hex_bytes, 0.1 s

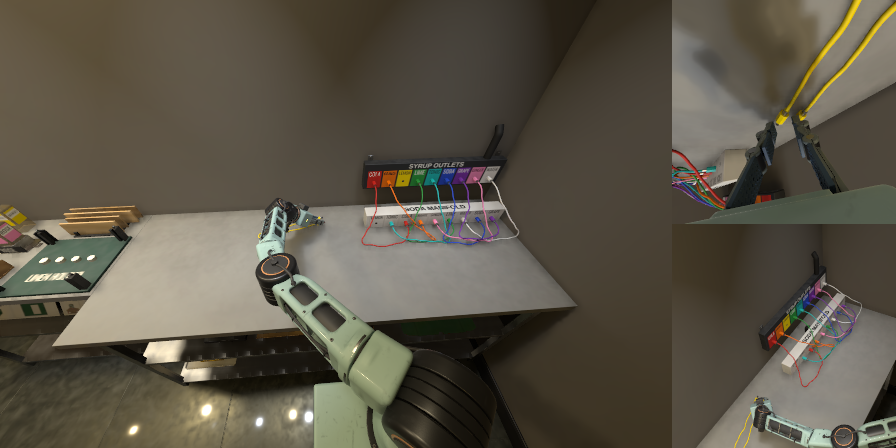R -87 719 772, 44 70 56, -78 -1 62, 30. Base. Head -4 44. Camera 757, 0 69 72, 100 0 0

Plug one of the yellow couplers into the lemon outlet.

82580281A800800800C93800800800800800
